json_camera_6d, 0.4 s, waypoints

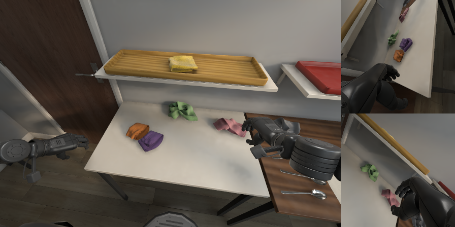R 288 80 518, -1 41 91, -3 -91 41, 30, tips 15 24 124, 21 69 125, 4 69 125, -13 70 121, -27 71 110. L -420 172 617, -16 50 85, -77 47 -42, 64, tips 15 -7 124, 21 -86 125, 4 -86 125, -13 -87 121, -27 -89 109. Base. Head 8 46. Camera 710, 0 -70 -72
{"right": {"position": [0.288, 0.080, 0.518], "rotation": [-0.999, 0.024, -0.022, -0.031, -0.912, 0.410], "gripper": 0.030, "thumb": [0.015, 0.024, 0.124], "index": [0.021, 0.069, 0.125], "middle": [0.004, 0.069, 0.125], "ring": [-0.013, 0.070, 0.121], "little": [-0.027, 0.071, 0.110]}, "left": {"position": [-0.420, 0.172, 0.617], "rotation": [0.613, 0.726, -0.312, -0.775, 0.474, -0.419], "gripper": 0.064, "thumb": [0.015, -0.007, 0.124], "index": [0.021, -0.086, 0.125], "middle": [0.004, -0.086, 0.125], "ring": [-0.013, -0.087, 0.121], "little": [-0.027, -0.089, 0.109]}, "base": [0.000, 0.000, 0.000], "head": [0.141, 0.802]}

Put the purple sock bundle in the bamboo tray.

{"right": {"position": [0.289, 0.080, 0.520], "rotation": [-0.999, 0.024, -0.023, -0.031, -0.912, 0.409], "gripper": 0.031, "thumb": [0.015, 0.024, 0.124], "index": [0.021, 0.069, 0.125], "middle": [0.004, 0.069, 0.125], "ring": [-0.013, 0.070, 0.122], "little": [-0.027, 0.072, 0.110]}, "left": {"position": [-0.295, 0.118, 0.674], "rotation": [0.368, 0.841, -0.397, -0.919, 0.265, -0.291], "gripper": 0.064, "thumb": [0.015, -0.007, 0.124], "index": [0.021, -0.086, 0.125], "middle": [0.004, -0.086, 0.125], "ring": [-0.012, -0.087, 0.121], "little": [-0.028, -0.089, 0.109]}, "base": [0.000, 0.000, 0.000], "head": [0.143, 0.802]}
